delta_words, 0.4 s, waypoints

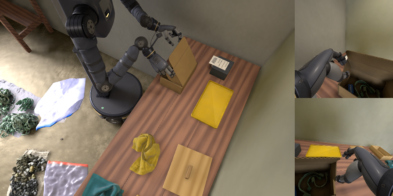R 97 908 642, 46 89 -1, 48 -25 -84, 70, tips 15 4 124, 23 89 126, 6 89 125, -10 41 66, -22 39 59. L 150 893 849, 47 66 -58, -88 37 -29, 28, tips 15 -25 125, 23 -69 125, 6 -68 126, -10 -40 66, -22 -39 60. Base. Camera 1915, -2 89 46, 100 3 0

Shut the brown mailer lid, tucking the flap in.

R right 24 up 4 near 22 tipnear 3 ccw 21 tipleft 14 close 1t500501500i500500500m500499500r500500500l501500500 L left 31 up 31 near 25 tipaway 8 cw 10 tipright 8 close 1t500499499i500500500m500500500r500500500l500500500 B500500500
